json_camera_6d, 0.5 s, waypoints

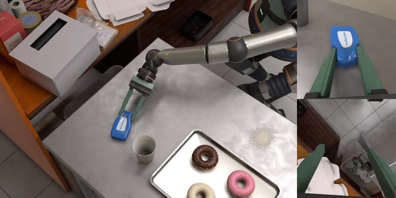R 248 -492 1533, 4 54 84, 6 84 -55, 80. L -77 57 1402, -44 89 -10, -90 -44 3, 35. Camera 1225, -4 -54 -84
{"right": {"position": [0.248, -0.492, 1.533], "rotation": [0.997, -0.075, 0.001, 0.063, 0.835, -0.546], "gripper": 0.080}, "left": {"position": [-0.077, 0.057, 1.402], "rotation": [0.020, -0.106, -0.994, -0.899, -0.436, 0.029], "gripper": 0.035}}

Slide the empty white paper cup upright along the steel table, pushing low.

{"right": {"position": [0.247, -0.492, 1.533], "rotation": [0.997, -0.075, 0.001, 0.064, 0.835, -0.546], "gripper": 0.080}, "left": {"position": [-0.090, -0.021, 1.459], "rotation": [-0.171, -0.165, -0.971, -0.844, -0.484, 0.231], "gripper": 0.033}}
